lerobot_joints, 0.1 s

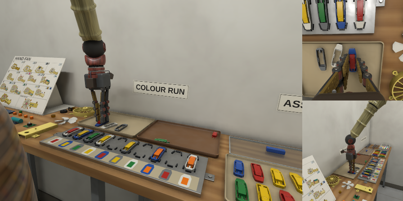R joints -20 39 30 78 -8 35 -155, 625 192 34, 0 -9 -100, -3 100 -9, 20. Torso joints 288. Base. Camera 85 -257 267, 90 38 -22, 40 -92 4
{"j1.pos": -20.0, "j2.pos": 38.9, "j3.pos": 29.8, "j4.pos": 77.8, "j5.pos": -8.3, "j6.pos": 35.3, "j7.pos": -154.7, "grip.pos": 15, "t1.pos": 288.2, "forward.pos": 0.0, "left.pos": 0.0, "turn_left.pos": 0.0}

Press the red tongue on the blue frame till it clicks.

{"j1.pos": -20.0, "j2.pos": 38.4, "j3.pos": 29.8, "j4.pos": 78.1, "j5.pos": -8.3, "j6.pos": 35.5, "j7.pos": -154.8, "grip.pos": 15, "t1.pos": 288.2, "forward.pos": 0.0, "left.pos": 0.0, "turn_left.pos": 0.0}
